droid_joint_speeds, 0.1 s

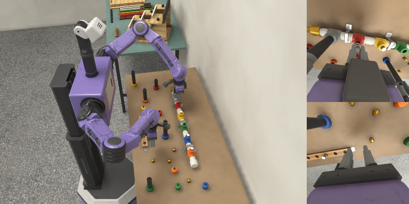R joints 117 60 53 135 66 85 37, 360 -197 903, 0 0 -100, 15 -99 0, 34. L joints 128 20 36 96 -33 -64 71, 520 143 924, 0 0 -100, 15 -99 0, 14. Torso joints 744. Base. Camera 435 -1176 2146, -4 72 -69, 100 2 -4

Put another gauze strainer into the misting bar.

[0.00, 0.00, 0.00, 0.00, 0.00, 0.00, 0.00, 0.64, -0.03, -0.02, -0.01, -0.01, -0.02, 0.05, 0.00, 0.88, 0.000, 0.000, 0.000, 0.00]
